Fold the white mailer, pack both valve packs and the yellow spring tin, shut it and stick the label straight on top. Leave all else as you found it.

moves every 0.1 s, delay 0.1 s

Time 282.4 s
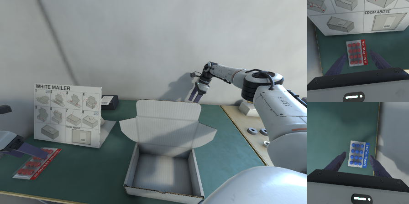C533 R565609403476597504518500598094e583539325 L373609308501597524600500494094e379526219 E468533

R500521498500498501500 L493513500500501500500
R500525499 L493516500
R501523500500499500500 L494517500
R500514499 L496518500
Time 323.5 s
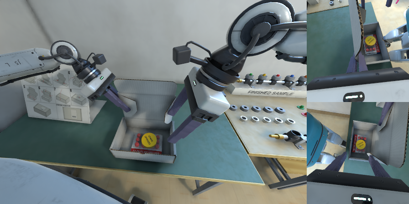C542 R508573299467594503510501599090e593506259 L471584325556582494490500401007e373534284 E520542

R494501522
R498501508
hold
R503499499500500500497
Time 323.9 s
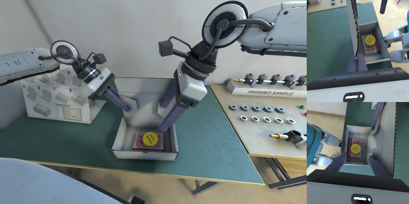C542 R505573306466594503510501599089e590508262 L471584326556582495491500400007e373534284 E520542

R518496491
R534491485500500500488
R539483492
R535476504500500500481
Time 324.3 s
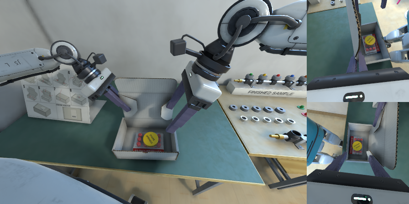C542 R515570302466594503510501599078e599508255 L472584326557582495491500400007e373534284 E520542

R528472518
R521472528500500499496e492494503
R512477536e481494513
R506481542500500500497e474497520
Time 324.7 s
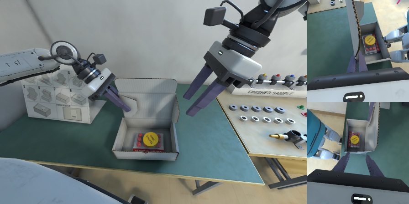C542 R526558312466594503510500599065e597506255 L472584325557582495491500400007e373534284 E520542

R503484545
R499486544
R485489535
R470492524
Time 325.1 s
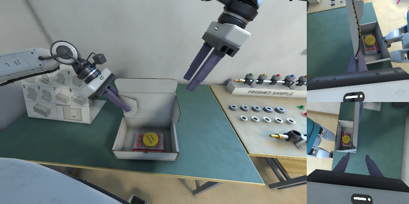C542 R526551331465594502510501599062e581507266 L472584325557582495491500400007e373534284 E520542

R460496514501500499500
R457499504501500499497
R469500490
R483500479
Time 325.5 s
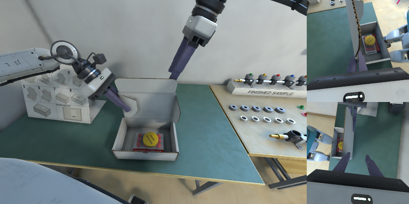C542 R510550335467594503510501600061e569506270 L472584325557582495491500400007e373534284 E520542

R489503475
R486507476500500501504e514494492
R485513479e510496494
R485518482499500501503
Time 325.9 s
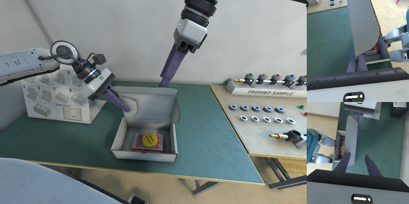C542 R504552325467594504510499599059e575503266 L471584325556582494489501401007e373534284 E520542

R483520486
R481520488
R483522490
R487523493
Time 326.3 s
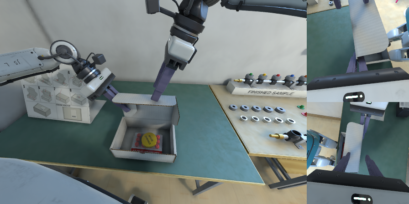C542 R497559319466594503510500599061e575505267 L471584325556583494489501401007e373534284 E520542

R493516496
hold
hold
hold
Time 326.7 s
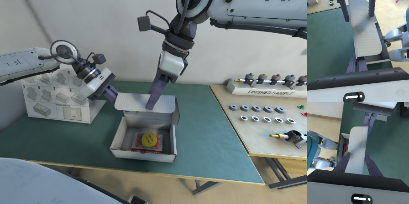C542 R494564317466594503510501599062e576506267 L471584325556583494489501401007e373533284 E520542

L501500501499498499521
hold
hold
L501500501500499500500
hold
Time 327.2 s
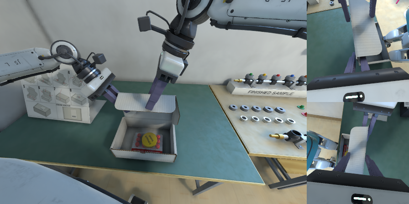C542 R494564317466594503510501599062e576506268 L472584325556582495490500401028e373533284 E520542

hold
hold
hold
L490500501
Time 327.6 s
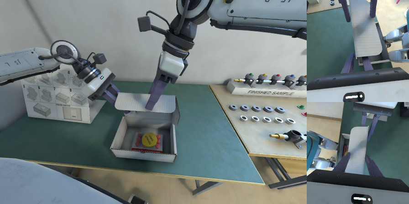C542 R494564317465594503510501599062e576506268 L472584325556582495490500400028e373533284 E520542

L471500501500499500500
L461502497500499499516
L463509487500499500500
L473516476500500501540
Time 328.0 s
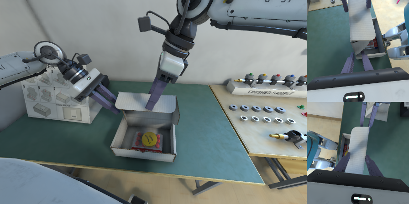C542 R494564317466594503510501599062e576506267 L457585323557582496492501400028e367542273 E520542

L483520467499500501540
L497524468499500500537
L513528477
L516527487
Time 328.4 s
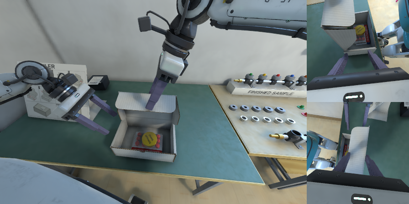C542 R494564317466594503510501599062e576506268 L456596311557582496492501400080e364549261 E520542

L508521495
L502513499
L499510500
hold
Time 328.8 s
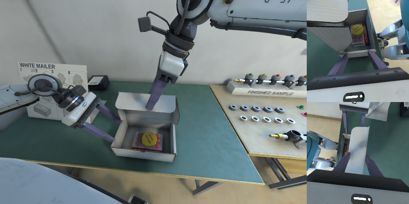C542 R494564317465594503510501599062e576506268 L458600310559581494492499400080e364549262 E520542

hold
L499509500502500503500
hold
hold
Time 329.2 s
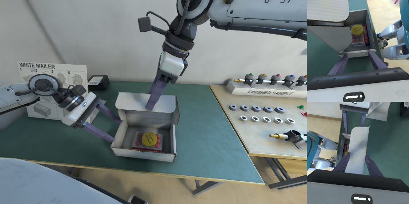C542 R494564317465594503510501599062e576506268 L458600310558581494492499400080e364548262 E520542

R501507497498500500495
R501513491497500500500
R499514488
R497513487
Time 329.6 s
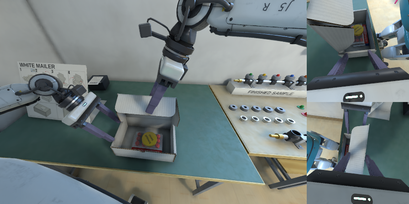C542 R494568313465594500510503599062e577507268 L458600310558581494492499400080e364548262 E520542

R495513487501500499500
R494512488
R495509492500500500500
hold
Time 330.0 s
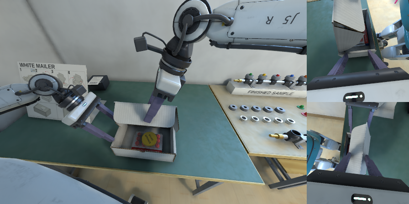C542 R493572309466594503511501599057e579507267 L458600310558581494492499400080e364548262 E520542

hold
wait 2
R497506497501500500500
R496509494502500500500
R496510492502499500500
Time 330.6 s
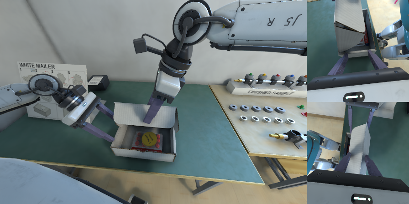C542 R492573308466594505512499599058e579506266 L458600310558581494492499400080e364548262 E520542

R496511491501499500500
R496511491499499500500
R496510493498499500496
R496510493497498500509
